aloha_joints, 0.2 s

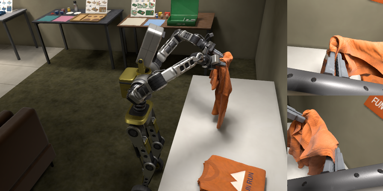R joints 138 26 -111 89 106 -35 -10, 551 11 1372, 68 57 -46, 71 -40 57, 3. L joints 135 52 -102 111 73 -63 58, 534 185 1345, 88 -14 -45, -15 -99 0, 5. Torso joints 478. Base. Camera 573 -1414 2133, -30 77 -57, 95 31 -9
[2.352, 0.910, -1.788, 1.936, 1.271, -1.093, 1.016, 0.04, 2.416, 0.459, -1.941, 1.561, 1.847, -0.617, -0.177, 0.02, 0.478, 0.000, 0.000, 0.000]

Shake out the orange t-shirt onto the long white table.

[2.350, 0.917, -1.786, 1.935, 1.277, -1.085, 1.001, 0.41, 2.417, 0.460, -1.942, 1.562, 1.845, -0.615, -0.176, 0.00, 0.478, 0.000, 0.000, 0.000]
